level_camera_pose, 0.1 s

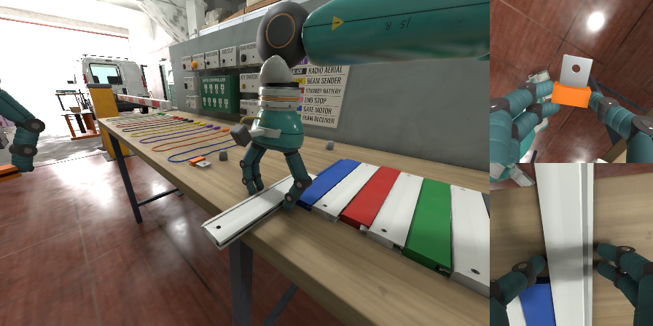R 47 178 268, -2 100 -3, -68 1 73, 56, tips 0 -38 145, 12 36 146, -12 36 146. L -301 90 185, 0 100 0, 29 0 96, 32, tips 0 26 146, 12 -26 146, -12 -20 146. Base. Head 0 24. Camera 1056, 0 41 91, 100 0 0
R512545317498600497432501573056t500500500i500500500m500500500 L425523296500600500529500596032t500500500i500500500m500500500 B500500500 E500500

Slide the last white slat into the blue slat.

R512545317498600497432501573059t500499500i500502500m500502501 L425523296500600500529500596017t500493498i500511497m500500501 E499500
